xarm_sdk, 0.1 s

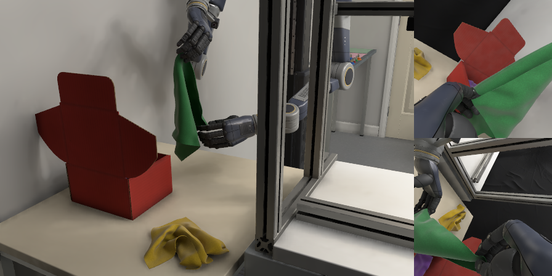R 492 -86 373, 63 -34 -70, 34 93 -14, 0, tips 15 44 123, 21 57 125, 4 56 125, -12 51 122, -27 53 109. L 454 -43 163, 0 -98 -18, -100 0 1, 50, tips 15 -15 124, 21 -79 125, 4 -79 125, -12 -79 121, -28 -82 109. Base. Camera 1452 559 549, -81 -49 -34, -51 86 -3
right.set_servo_cartesian([492.1, -85.5, 372.6, -168.4, 44.2, 168.2])
right.set_gripper_position(0)
right.move_thumb(14.8, 43.6, 122.6)
right.move_index(21.2, 56.7, 125.5)
right.move_middle(3.9, 55.8, 124.8)
right.move_ring(-12.4, 51.0, 121.5)
right.move_little(-27.1, 52.8, 109.4)
left.set_servo_cartesian([453.7, -42.6, 162.9, 177.8, -79.7, -87.7])
left.set_gripper_position(440)
left.move_thumb(15.2, -14.6, 124.4)
left.move_index(21.2, -79.3, 125.2)
left.move_middle(3.7, -79.3, 125.3)
left.move_ring(-12.2, -79.4, 121.4)
left.move_little(-27.8, -81.8, 109.3)
base.move(0.0, 0.0, 0.0)

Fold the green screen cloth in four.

right.set_servo_cartesian([492.2, -85.4, 372.6, -168.3, 44.2, 168.2])
right.move_thumb(16.6, 50.1, 120.3)
right.move_index(20.6, 49.7, 123.0)
right.move_middle(4.1, 54.5, 123.5)
right.move_ring(-12.4, 50.9, 121.6)
right.move_little(-27.0, 52.8, 109.4)
left.set_gripper_position(441)
left.move_thumb(15.3, -14.4, 124.4)
left.move_index(21.2, -79.0, 125.1)
left.move_middle(3.7, -79.4, 125.3)
left.move_ring(-12.2, -79.6, 121.5)
left.move_little(-27.8, -82.0, 109.3)
base.move(-0.2, 0.0, 0.0)
